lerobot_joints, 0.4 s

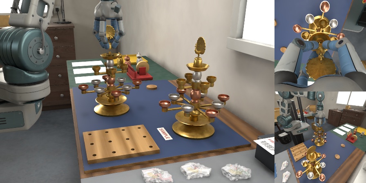R joints 49 -96 17 84 1 79 -100, 444 163 293, 0 -1 -100, -83 56 0, 22, tips 0 -19 158, 21 0 158, 0 22 158, -20 0 157. Torso joints 585. Base. Camera 270 -872 460, 25 91 -33, 96 -27 0
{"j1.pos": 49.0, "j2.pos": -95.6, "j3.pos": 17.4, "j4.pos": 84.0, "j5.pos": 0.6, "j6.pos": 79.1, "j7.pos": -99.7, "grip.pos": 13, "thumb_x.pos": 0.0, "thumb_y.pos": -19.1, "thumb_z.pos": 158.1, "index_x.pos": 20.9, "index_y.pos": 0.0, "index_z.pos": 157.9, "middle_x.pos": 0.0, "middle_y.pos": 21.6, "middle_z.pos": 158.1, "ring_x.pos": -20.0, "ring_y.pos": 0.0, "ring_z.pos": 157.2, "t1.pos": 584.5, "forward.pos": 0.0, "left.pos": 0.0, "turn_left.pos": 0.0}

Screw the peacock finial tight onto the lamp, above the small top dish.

{"j1.pos": 49.5, "j2.pos": -95.6, "j3.pos": 18.2, "j4.pos": 85.1, "j5.pos": 0.3, "j6.pos": 77.1, "j7.pos": -99.9, "grip.pos": 4, "thumb_x.pos": 0.0, "thumb_y.pos": -9.3, "thumb_z.pos": 153.9, "index_x.pos": 7.0, "index_y.pos": 0.0, "index_z.pos": 151.8, "middle_x.pos": 0.0, "middle_y.pos": 6.8, "middle_z.pos": 151.2, "ring_x.pos": -8.3, "ring_y.pos": 0.0, "ring_z.pos": 151.6, "t1.pos": 584.6, "forward.pos": 0.1, "left.pos": 0.0, "turn_left.pos": 0.0}
